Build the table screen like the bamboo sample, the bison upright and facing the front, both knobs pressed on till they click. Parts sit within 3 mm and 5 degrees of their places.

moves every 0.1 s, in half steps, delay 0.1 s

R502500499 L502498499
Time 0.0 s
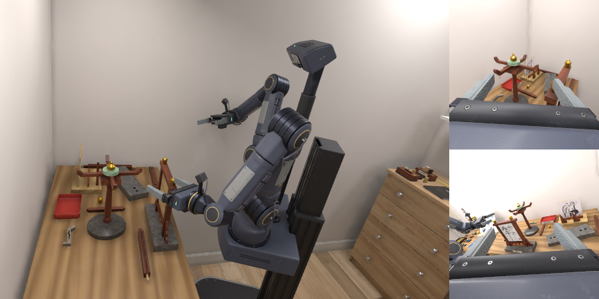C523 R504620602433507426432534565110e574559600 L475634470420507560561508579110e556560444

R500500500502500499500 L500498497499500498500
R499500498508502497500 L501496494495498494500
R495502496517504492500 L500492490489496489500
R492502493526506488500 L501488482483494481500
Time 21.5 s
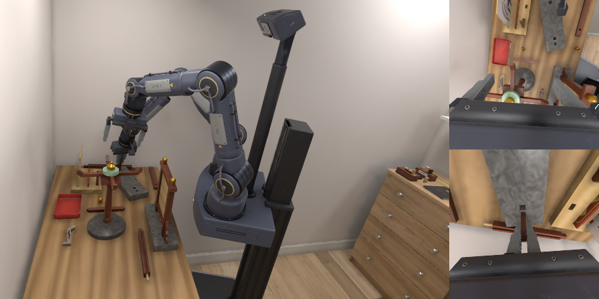C523 R408688593478594526423500437009e468572593 L428625516478596514591516539110e503542467

L504498512
L504500505498502501500
hold
hold
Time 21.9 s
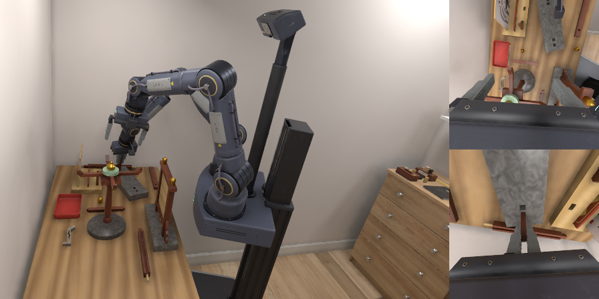C523 R408688593478594526423500437009e468572593 L429625519477596513592517536110e503542469

L501498502
hold
R502498499
hold
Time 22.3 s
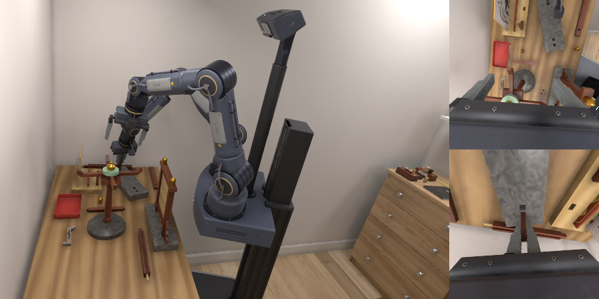C523 R408688593478594526423500437009e468572593 L429625519477596513592517536110e503542469

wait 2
R503500500500500500519 L495502506500500500489
R503502500 L485508517500500500461
R503496500 L470520533
R503488498 L456532548501500502460
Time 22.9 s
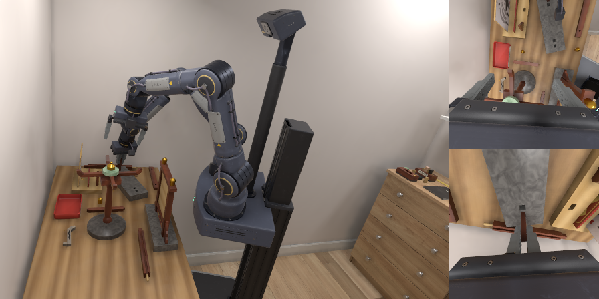C523 R408688593478594526423500437010e468572593 L427626521477596513592517536104e501543471

R505470496 L445548560502500503460
R506456495 L440560563502500503460
R512442496 L440572563502500503468
R520436500496498501500 L444580558504500502481
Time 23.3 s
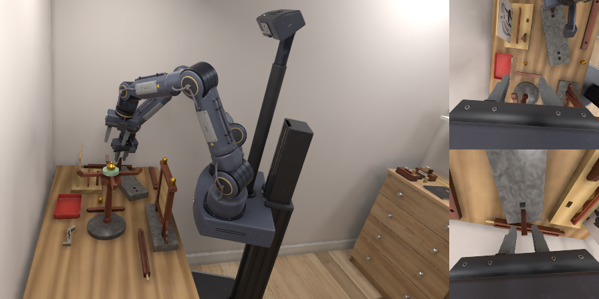C523 R409682593478594526423500437028e472567594 L414637534476596514592518536039e485551484

R533434507492496503500 L449584555504500499500
R548438516491496504500 L452588552504500495500
R562450525488496504500 L456592551503502490500
R573466530486496505500 L460594546502504486500
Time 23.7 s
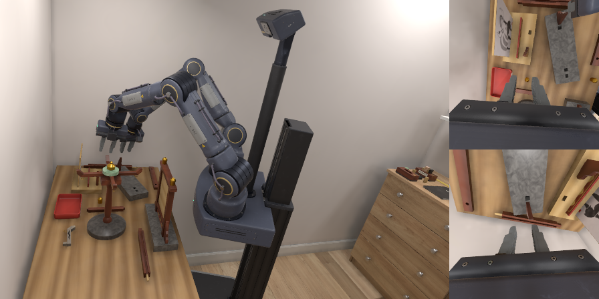C523 R416669595475595521424494435028e485557601 L404655545478596516592515536028e471565495

R581486534488496504500 L466588538499504483500e434602535
R581506534490496503500 L474576532499502483500
R572522531491498502500 L483552521502502486500
R562530525491498502500 L490536513501502489500
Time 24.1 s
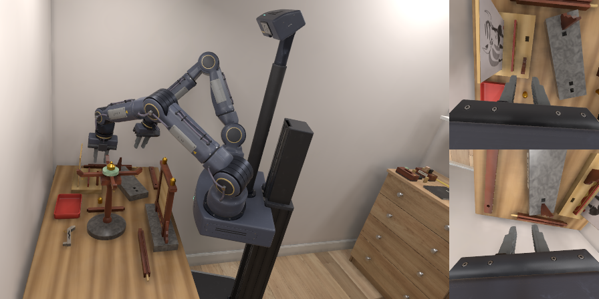C523 R430667601472595512426487434028e496551607 L397671553489598516594505534028e461580501

R541526514
R526520508496500501500 L500504500
hold
hold
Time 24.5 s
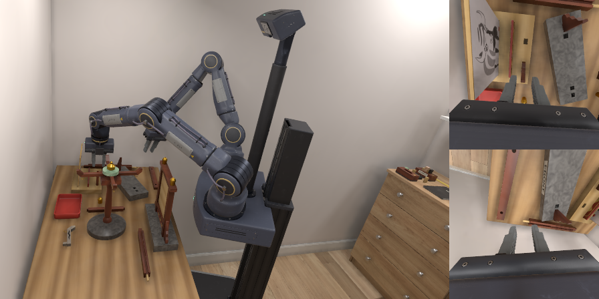C523 R439672605471595508427483434028e499551610 L396676555495599516594500534028e458587503

hold
hold
L503498498
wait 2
R503500498
hold
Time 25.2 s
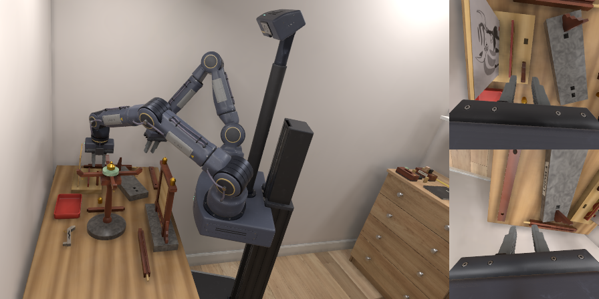C523 R440673605471596507427483434028e499551610 L396676555494599516594500534028e458587503

hold
R500498497
hold
L503500498
L502506496
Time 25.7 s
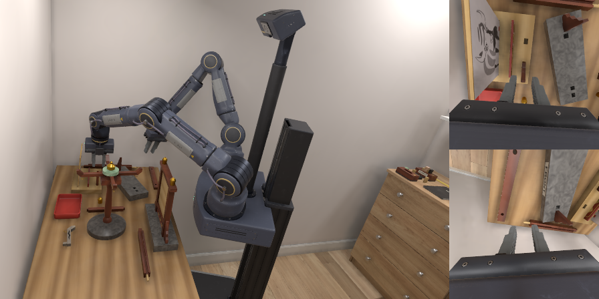C523 R439673605471596507427483434028e498551610 L396676555494599516594500534028e458587503

L502518496
L501532494
L500540497
L500544497
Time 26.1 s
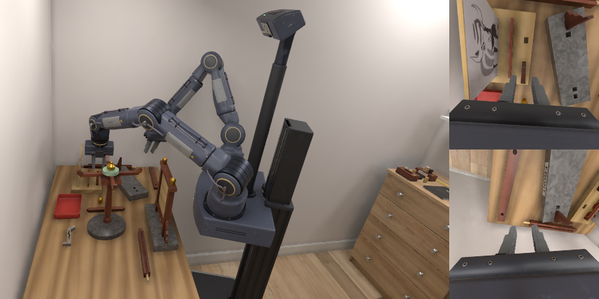C523 R439673605471596507427483434028e498551610 L396681554494599516594500534028e457590503

L502542499501502502500
L502534499
L503522500
L502512499
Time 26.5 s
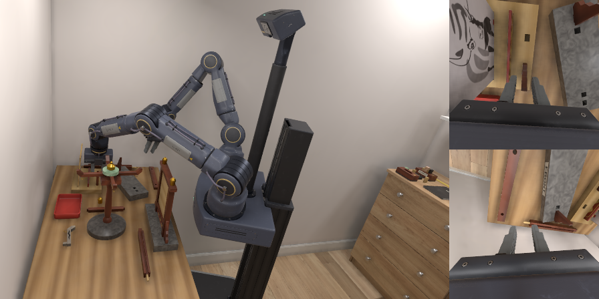C523 R439673605471596507427483434028e498551610 L396688554494598517594500533028e456594504

L502504499
hold
L502498499
L502498499500500500472
hold
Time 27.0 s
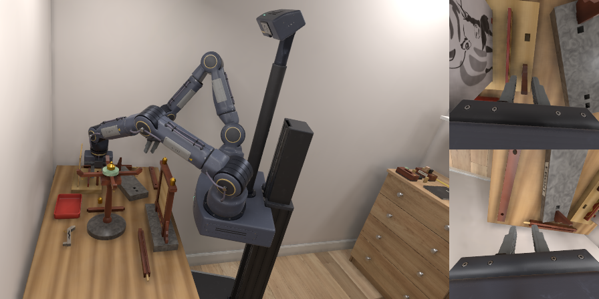C523 R440673605471596507427483434028e498551610 L395690554494598517594500533028e456595504

hold
hold
hold
hold
hold
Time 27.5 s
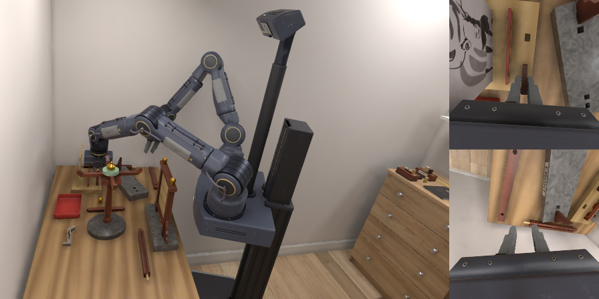C523 R439673605471596507427483434028e498551610 L395690554494598517594500533009e456595504

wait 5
L502498496
hold
hold
L503498498
hold
L503496498
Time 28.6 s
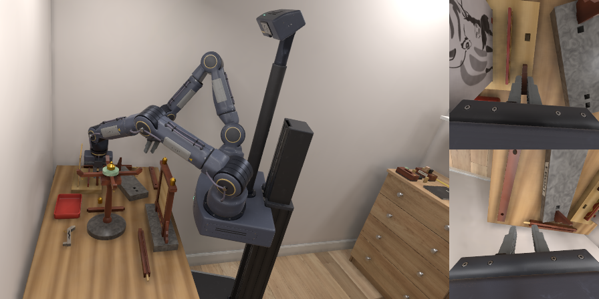C523 R439673605471596507427483434028e498551610 L395690554494598517594500533009e456595504

L503492498
L503488498
L503478498
L503470498498502501500
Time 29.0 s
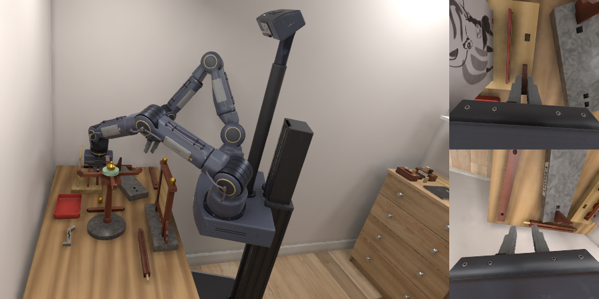C523 R439673605471596507427483434028e498551610 L396689554494598517594500533009e456594504

L506462498497510502500
L509462498496520505500
L514468499495532506500
L520472497495542506500
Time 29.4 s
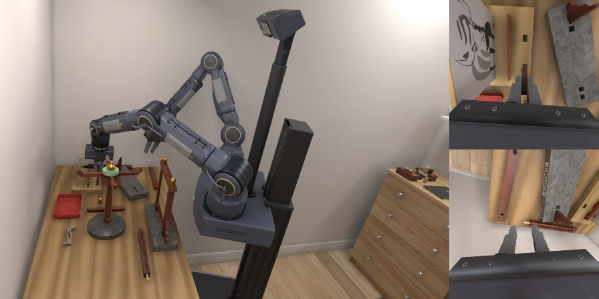C523 R440673605471596507427483434028e498551610 L396683554493599515596503526009e458590504

L523476497493546508500
L524478499493548508500
L527480499493550508500e506482488
L527482499492550506500e506484485
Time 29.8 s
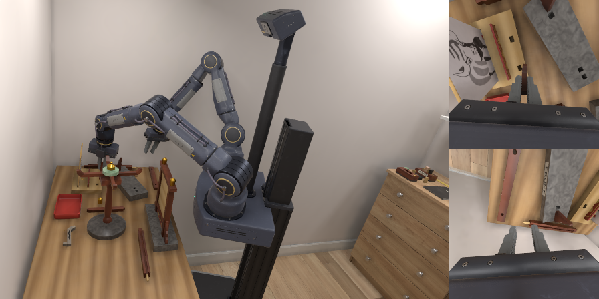C523 R439673605471596507427483434028e498551610 L400678554492599513599508494009e460584502

L526482498492548506500
L529482498492550506500
L530484497494550505500
L530486497494552505500
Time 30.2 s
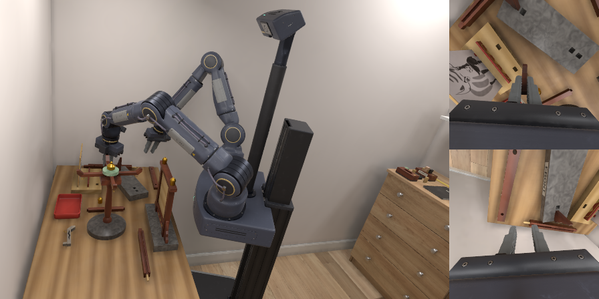C523 R439673605471596507427483434028e498551610 L406674554492599510591512460009e461580500

L530488497492550503500
L532488498492550503500
L532490498492550503500
L532490498493550500500
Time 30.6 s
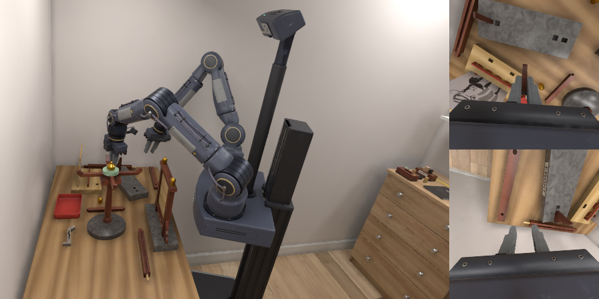C523 R439673605471596507427483434028e498551610 L412672554492599508569511429009e463576498

L534494499492550499500
L532494498494550499500e497498487
L533496497494550499500e497500487
L532498496493550498500e499500488
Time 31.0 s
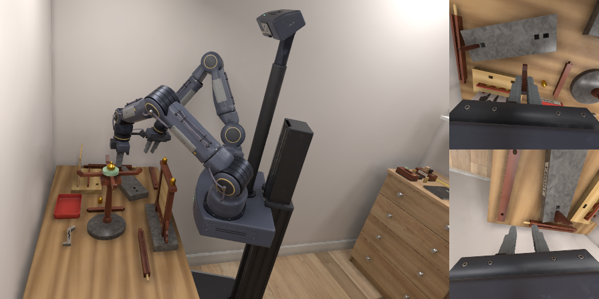C523 R440673605471596507427483434028e498551610 L419670554495600505535507407009e463574495

L536500498493550498500e498502497
L534500499493550498500e498502497
L534504499492550496500
L533506497492550493500
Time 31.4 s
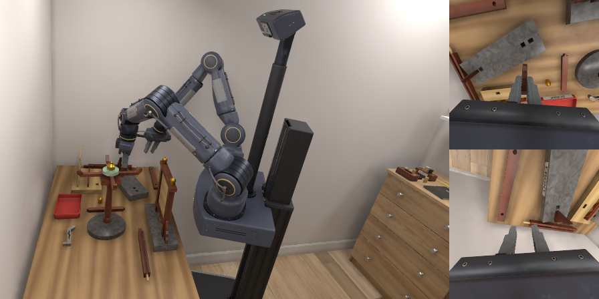C523 R440673605471596507427483434028e498551610 L425671554497600501500501400009e463575494

L533506497494550492500
L532508496494550492500
L530508497494550492500
L530510497493548490500
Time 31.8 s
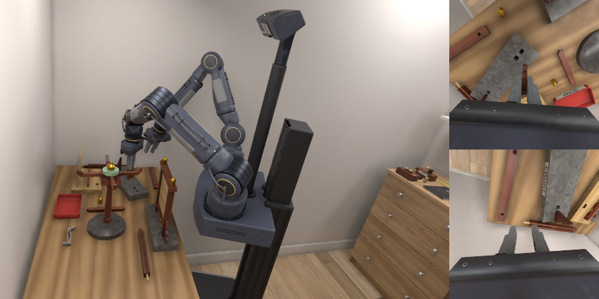C523 R439673605471596507427483434028e499551610 L431672554502600497469498405009e462576494

L530512497493550488500
L530516497493548488500
L525520496494542489500
L520524497496536491500e485528507
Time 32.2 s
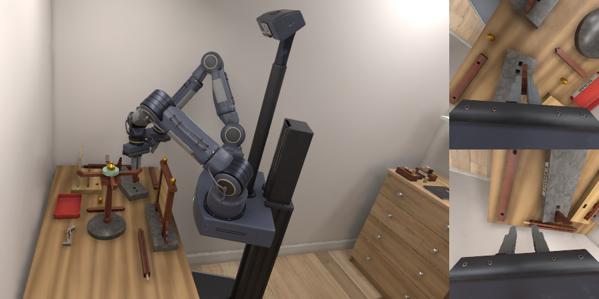C523 R439673605471596507427483434028e499551610 L437675553508599490438497422009e461579496

Re499502506 L515526496497526492500
L510526497499516496500
L506522498
L503516498
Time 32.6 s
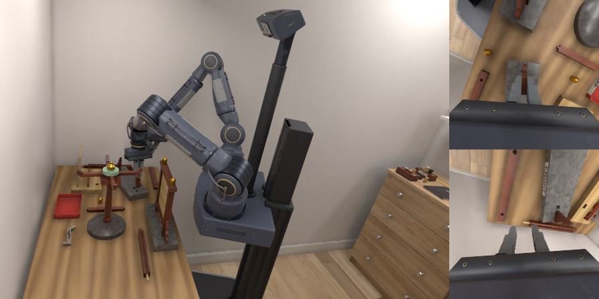C523 R439673605471596507427483434028e499552611 L440681553511598486423500437009e458585498

L502506499500500500500
hold
L502498499
hold
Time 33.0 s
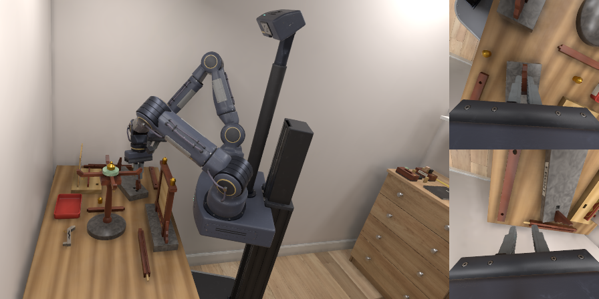C523 R440673605471596507427483434028e499551611 L440683553511598486423500437009e458585498

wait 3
L500500500501500502500
L498504501
L498506501501500502500
L500506500
L502506499
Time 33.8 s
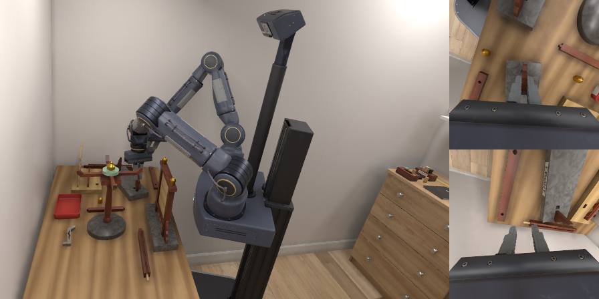C523 R439673605471596507427483434028e499552611 L440684553510599487423500437009e458586498

L503506498
L502506499
L502508499
L502510499
